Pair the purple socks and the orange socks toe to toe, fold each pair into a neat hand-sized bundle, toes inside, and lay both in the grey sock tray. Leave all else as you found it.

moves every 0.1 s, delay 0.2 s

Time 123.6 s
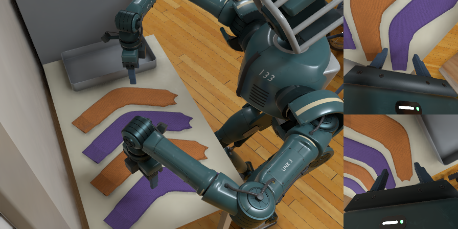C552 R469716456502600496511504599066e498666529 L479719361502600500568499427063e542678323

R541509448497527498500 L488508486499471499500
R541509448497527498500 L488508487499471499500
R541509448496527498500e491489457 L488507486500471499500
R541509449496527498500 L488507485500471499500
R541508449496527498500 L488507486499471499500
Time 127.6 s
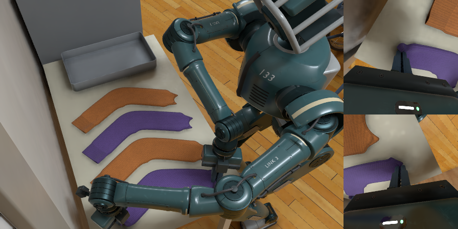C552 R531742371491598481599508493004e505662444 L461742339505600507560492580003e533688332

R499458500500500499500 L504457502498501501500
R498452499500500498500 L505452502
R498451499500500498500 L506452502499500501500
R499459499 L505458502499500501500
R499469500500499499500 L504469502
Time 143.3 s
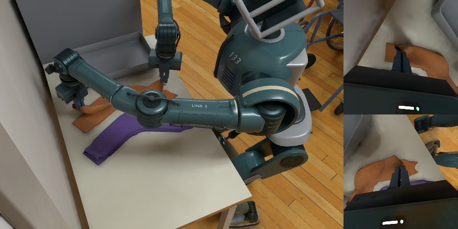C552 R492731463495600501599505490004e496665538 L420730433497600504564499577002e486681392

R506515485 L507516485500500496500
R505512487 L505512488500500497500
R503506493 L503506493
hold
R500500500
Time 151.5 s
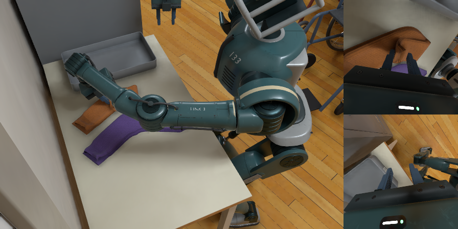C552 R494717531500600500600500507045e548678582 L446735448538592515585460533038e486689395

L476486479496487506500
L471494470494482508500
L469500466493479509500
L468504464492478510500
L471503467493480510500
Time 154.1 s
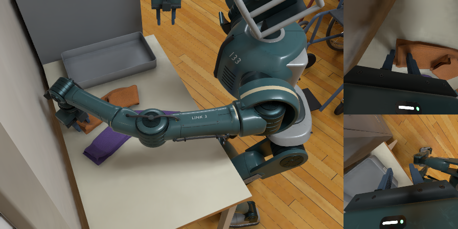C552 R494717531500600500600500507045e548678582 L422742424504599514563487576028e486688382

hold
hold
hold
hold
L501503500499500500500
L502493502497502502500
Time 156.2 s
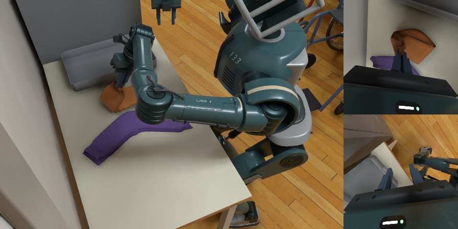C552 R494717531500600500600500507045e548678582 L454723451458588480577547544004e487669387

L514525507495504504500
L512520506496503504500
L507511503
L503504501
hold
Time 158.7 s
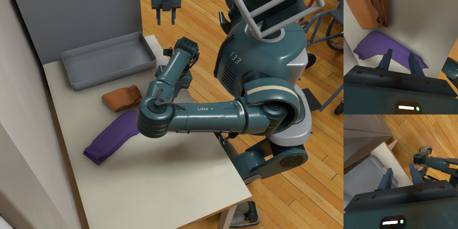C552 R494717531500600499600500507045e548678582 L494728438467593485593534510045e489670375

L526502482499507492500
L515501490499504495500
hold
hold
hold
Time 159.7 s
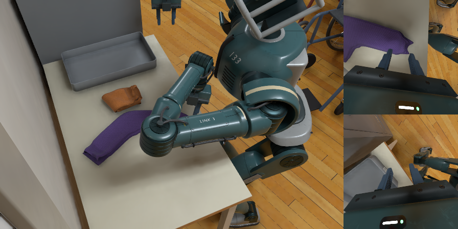C552 R494717531500600500600500507045e548678582 L511734426482597484598517493045e490675367

L501512500
L500506500
hold
hold
L495502501500500500460
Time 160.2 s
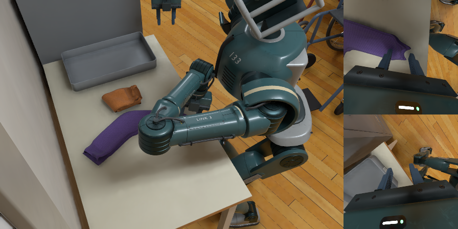C552 R494717531500600500600500507045e548678582 L512741426482596481598517493044e489678370

L491502501500500500460
L487503501501500501460
L488503500501500501466
L492503500
hold
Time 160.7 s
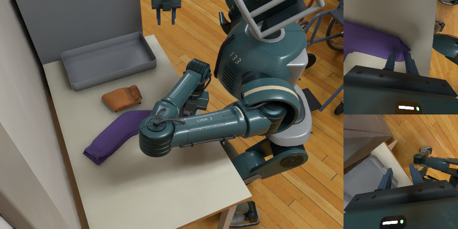C552 R494717531500600500600500507045e548678582 L509742427483597481598516493022e489678369

hold
hold
hold
L500501500
L497492500501498498500
L494481500502496495500
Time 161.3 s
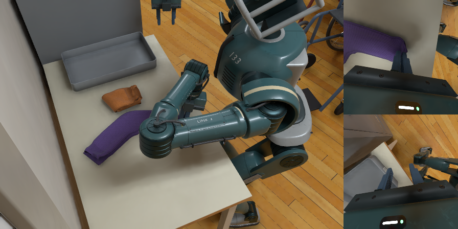C552 R494717531500600500600500507045e548678582 L508742427482597482598517493004e489678368

L488469500504493492500
L482463501505492490500
L475464502506491489500
L469469502506491489500
L463476500505490489500
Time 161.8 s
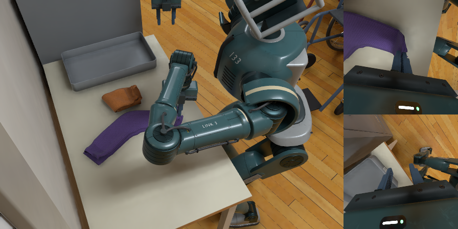C552 R494717531500600500600500507045e548678582 L502729427495599487600505504003e492674361

L459484498506490488500
L458494495506489487500
L458502492507489487500
L461509491506489488500
L465514491506490490500
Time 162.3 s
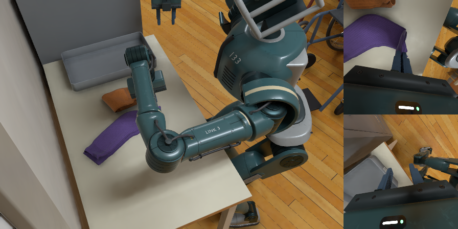C552 R494717531500600500600500507045e548678582 L482720426519598499596482521003e495675356

L472519492504492492500
L477522493503494493500
L482524494503495494500
L484525494503495495500
L486523495503496496500
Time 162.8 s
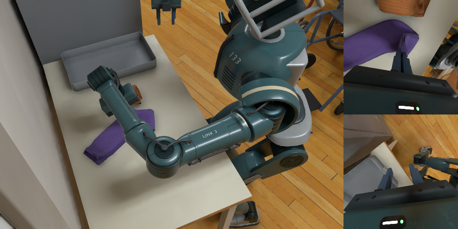C552 R494717531500600500600500507045e548678582 L466728421535593511587463532003e494683356

L488519496502496496500
L493511498
hold
L500500500
hold
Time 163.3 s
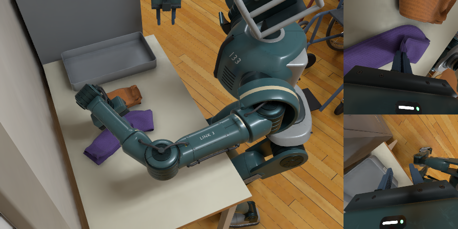C552 R494717531500600500600500507045e548678582 L460738419540590517582457536003e493689358

hold
L500499500501500500540
L499498500501500500540
L498496499500500500540
L497494499
L494488497
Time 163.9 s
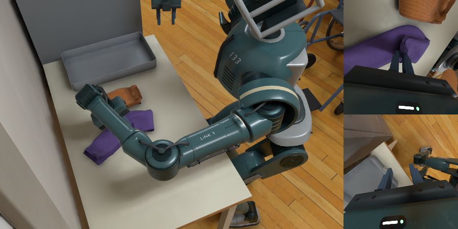C552 R494717531500600500600500507045e548678582 L461737419540590518583457536010e493689358

L489482493500499500500
L482481486498494503500
L476486478495487506500e504483493
L471494470493482509500e507486487
L469499466492479510500
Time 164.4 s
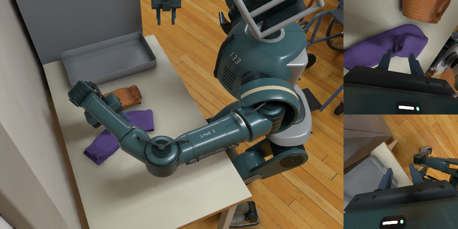C552 R494717531500600500600500507045e548678582 L456730416538591518582458539045e493686359

L469502465491478511500
L471503467491479510500
L477503474493484508500
L483502481495488506500
L491501490498494504500
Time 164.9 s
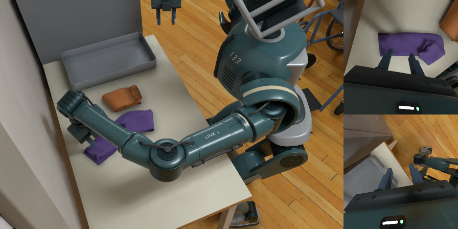C552 R494717531500600500600500507045e548678582 L441729399516598514567479571045e496681353

L497500496499498502500
hold
L500500500
L500502500
L499511499
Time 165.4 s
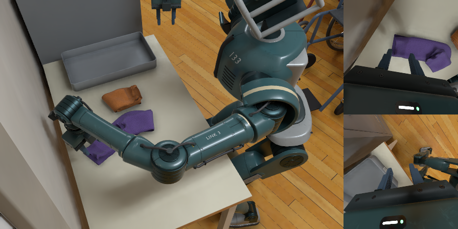C552 R494717531500600500600500507045e548678582 L436730394508599511560486579045e497680351

L498522497500499500500
L498525496
L499522497501499500500
L499516499500499500500
L500513500
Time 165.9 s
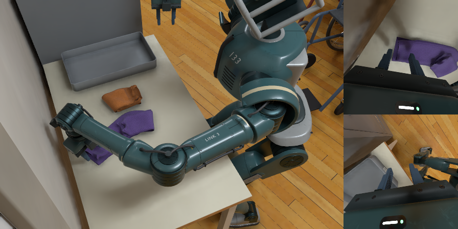C552 R494717531500600500600500507045e548678582 L435737393508599511559486579045e497683351

L500507500500500500500
hold
hold
hold
L503503504500500499460
L506503507500500499460
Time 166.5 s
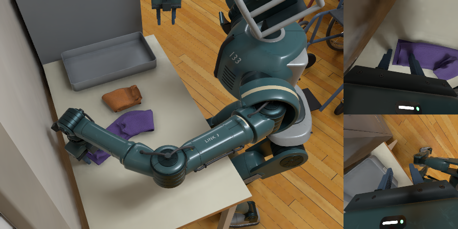C552 R494717531500600500600500507045e548678582 L435741393508599511559486580045e497685351

L508504510501500499460
L507504510501500499463
L505504507
hold
hold
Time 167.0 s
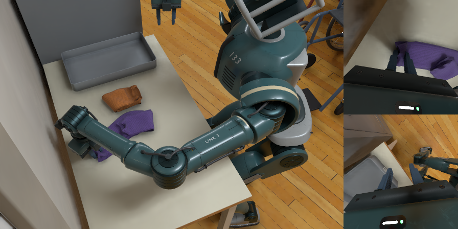C552 R494717531500600500600500507045e548678582 L437742396508599511558486580014e497686351

hold
hold
L501502500499501500500
L502493502498502502500
L504480504496504505500
L506465508494506508500
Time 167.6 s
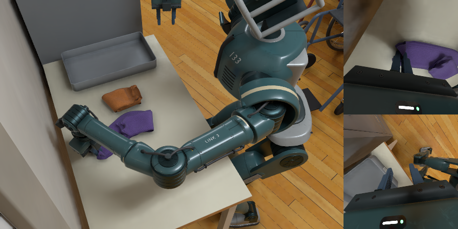C552 R494717531500600500600500507045e548678582 L438742397508599511559486580005e497686351

L509458512492507509500
L514459518491508510500
L519464523490508511500
L524472527490509511500
L528479529490509512500
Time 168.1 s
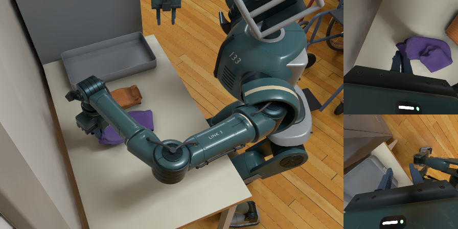C552 R494717531500600500600500507045e548678582 L443724403493600498568506573005e498677350

L532490528490510512500e498482510
L535499526489510512500
L534508523490509511500
L530514520491508511500
L525519515493507509500
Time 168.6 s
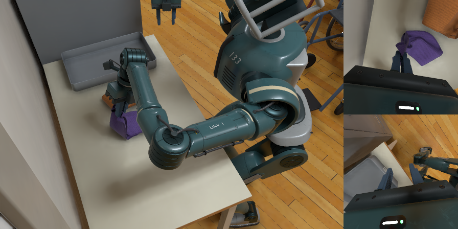C552 R494717531500600500600500507045e548678582 L459717417470594482575535557005e497667354

L522522512494506506500
L518525510495505505500
L516526509495504505500
L514524507496504505500
L512520506497503504500
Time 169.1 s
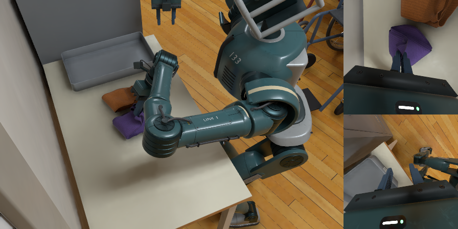C552 R494717531500600500600500507045e548678582 L470728424455586476574551543005e493668363

L507512504498502502500
hold
hold
hold
hold
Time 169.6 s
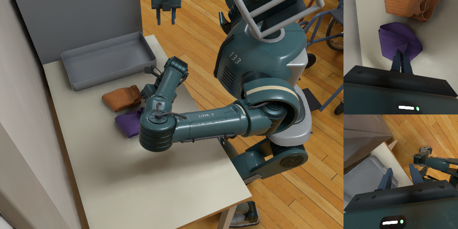C552 R494717531500600500600500507045e548678582 L474735426450583474573556538005e490672369

R494501488500499500525 L500499500500500500540
R487503475500497500500 L501498500
R481504461501495500500e458485485 L502497500
R477505453500494500500e451481478 L503495501
R475505448500494500500 L507488502e502484505
R473506445500494500500 L511481499e505475501
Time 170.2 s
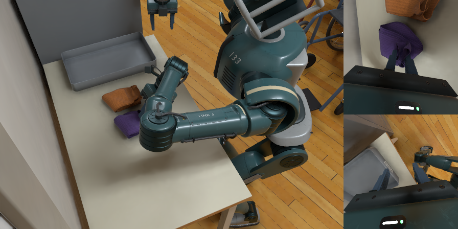C552 R489718522500600500599500511067e538675578 L475734426450583474573556538026e490672369

R473506444499493500500 L513479483502499496500e513478478
R473506444499493500500 L511482463505498492500e524489449
R472505443499493501500 L508488447506498489500
R472505443500494501500 L506491441506498489500
R472506444500494500500 L505493439506498488500
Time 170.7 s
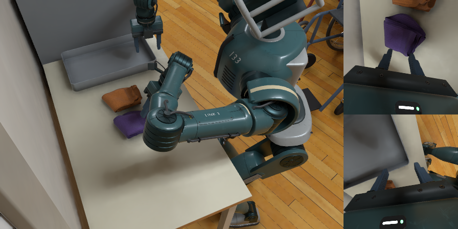C552 R476721495501600500598499522070e511668560 L480726420455586476576551541045e495663360

R473506445499493500500 L504493439507498488500
R474505447499493501500 L504493439507498488500
R476504450499494501500 L504493439506498489500
R480504460500495501500 L504493439505498489500
R484503471500496500500 L504493439506498489500
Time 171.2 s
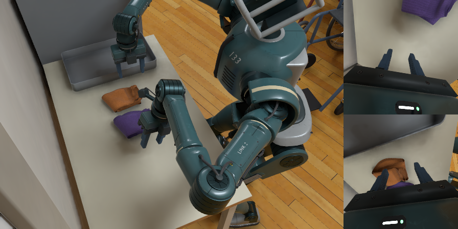C552 R461724466501600500594499533070e493668534 L482722388475596487583529548045e524671326

R491502485 L504493442506498489500
R496500494 L504493446505499489500
R499500500 L503495456504499491500
L502496467503499494500
L501498482
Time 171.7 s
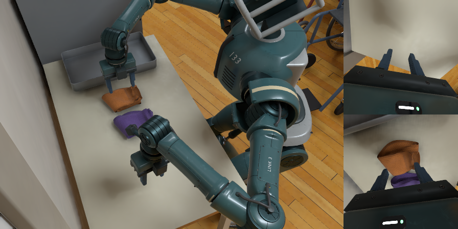C552 R455726453501600500592499539070e489670519 L485718358494600498585506553045e547679316

hold
L500500500499500499500
hold
L500500500
R500501501
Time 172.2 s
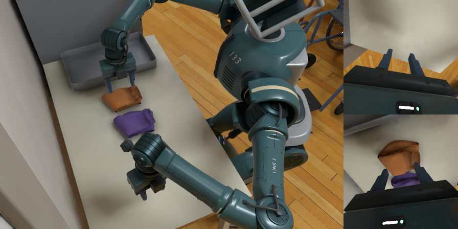C552 R455726453500600500592500538070e489670519 L485717349500600500584500554045e550680315

R500509503
R501517505
R501522505
R500522504
R500521502
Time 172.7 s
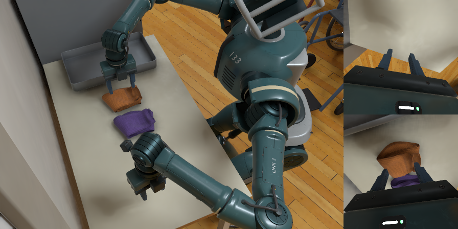C552 R455729454500600500592499538070e489671521 L486717349501600500584499554045e550680315

R500520501
R500518500
R500516500
R500509499
R500506500500500500500
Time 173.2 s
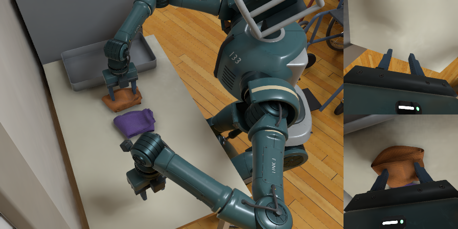C552 R455740455500600500592499538070e488677522 L486717349500600500584500554045e550680315

hold
hold
hold
R501504500500500499460
R501502500500500499490
R500502501500500499490
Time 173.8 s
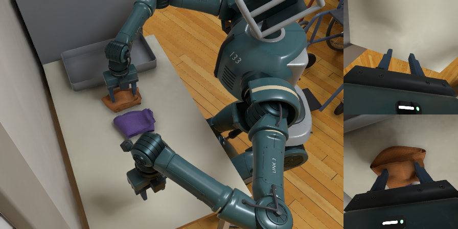C552 R455741455499600500592501538069e488677522 L486717349500600500584500554045e550680315

R500502501501500499490
R500503501501500500490
R501503500500500500490
R501503500500500499490
R501503501500500499490
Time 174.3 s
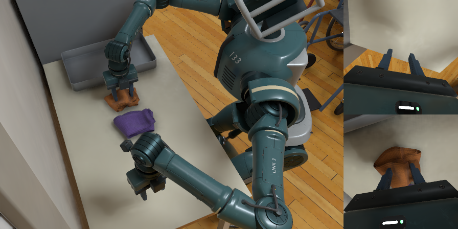C552 R455740455499600500592501538044e488677522 L486717349500600500584500554045e550680315

R501503501500500499490
R500503501500500500490
R500503500501500500490
R500501500501500499490
R501492501500500499490
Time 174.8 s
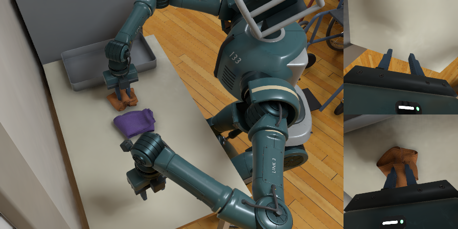C552 R455741455499600499592501538022e488677522 L486717349500600500584500554045e550680315

R501480501500500500491e502488502
R500465500e503479500
R498455501500500501500
R489455510
R479462522500500501500
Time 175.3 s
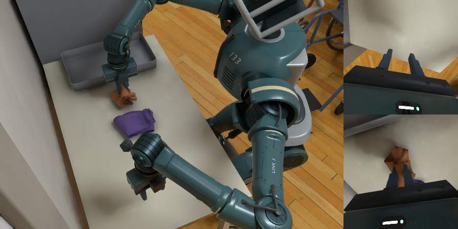C552 R455730455499600500592501538015e489673522 L485717349501600500584500554045e550680315

R468478534500500501504
R460494542499500501500
R455503546499500501500
R455505547500500502500
R457504545
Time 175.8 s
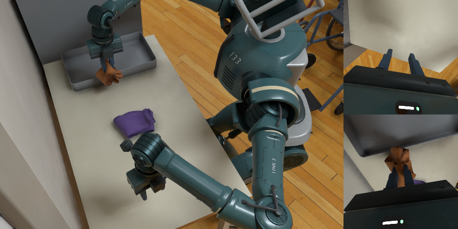C552 R441718470498600498592502539016e491667527 L485717349500600500584500554045e550680315

R459504543500500502500
R466503535
R475503525
R486502513
hold
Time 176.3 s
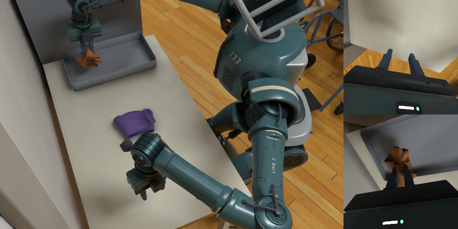C552 R421720492496600498592504539016e490671527 L485717349500600500584500554045e550680315

hold
hold
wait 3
R500501500
R500509500500500499500
R500519500501500498500
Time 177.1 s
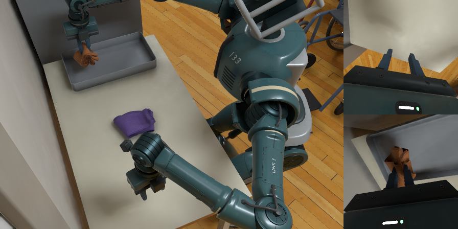C552 R419720494496600498592505539016e489672524 L485717349500600500584500554045e550680315

R500527499501500497500
R500530499501500497500
R500528500
R500523500
R500518500501500500500
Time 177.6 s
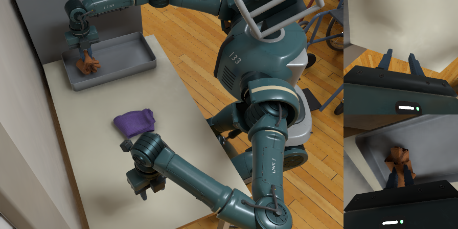C552 R419732494500600499592500539016e488677522 L485717349500600500584500554045e550680315

R500514500
R500509500
hold
hold
hold
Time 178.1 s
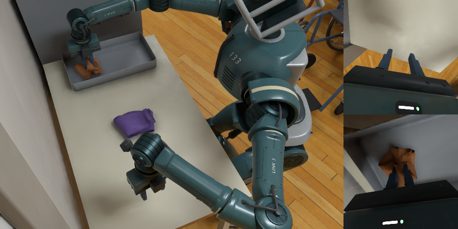C552 R419739494500600500592500539016e488681522 L486717349500600500584500554045e550680315

R500502500500500500540
R500504500500500500540
R500505500500500500540
R500505500500500500540
R500505500500500499540
R500504500500500499536
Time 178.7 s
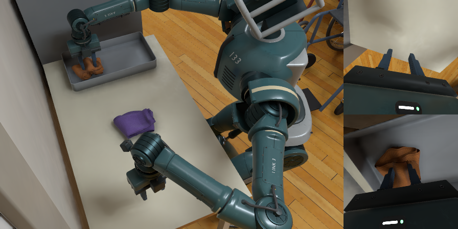C552 R419739494500600500592500539036e488681522 L486717349500600500584500554045e550680315

R500504500
hold
hold
hold
hold
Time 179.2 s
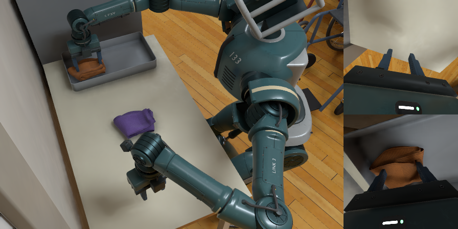C552 R419740494500600500592500539084e488682522 L486717349500600500584500554045e550680315

R500502500
R500492500
R500480500
R501465498
R505458494
R515466479
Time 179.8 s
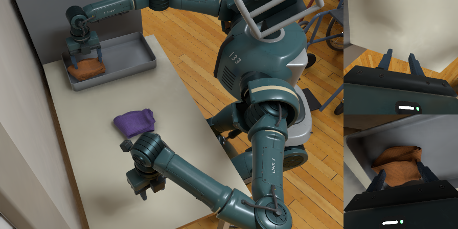C552 R419734494500600500592500539085e488680522 L485717349501600500584500554045e550680315

R526481465
R534493454500499500500e503489505
R538498450
R539501448
R539502448
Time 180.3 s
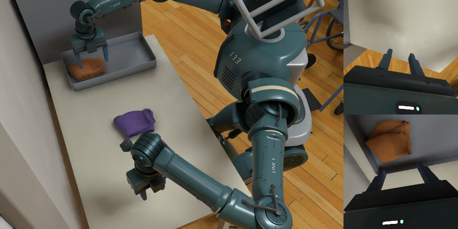C552 R430722478500600500592500540085e489672523 L485717349500600500584500554045e550680315

R539502448499499499500
R539502448
R538502448500499500500
R538501449500499500500
R536501451
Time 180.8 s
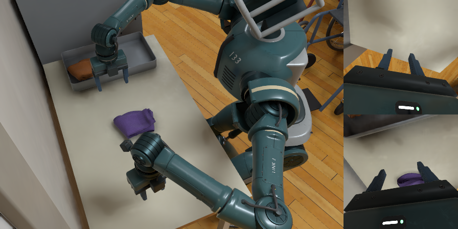C552 R448723454500600500592500540085e488670517 L485717349501600500584500554045e550680315

R534501455
R528501463
R520501473
R511501485
hold
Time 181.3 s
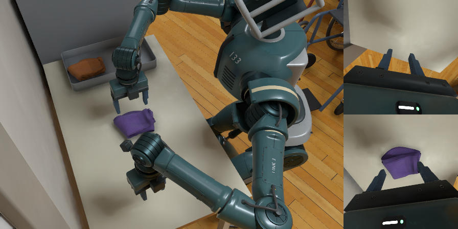C552 R466724428500600500591500541085e488668501 L486717349500600500584500554045e550680315

hold
hold
R500509501500499500485
R501518501
R501523502
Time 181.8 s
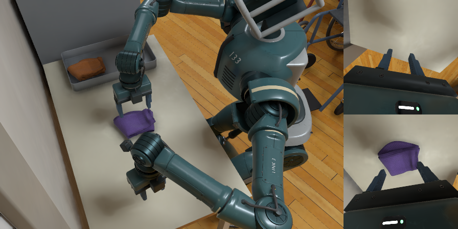C552 R468724426500600500591500541085e488668498 L485717349500600500584500554045e550680315

R501522501
R501521500e499507500
R501520500
R500517500
R500515500
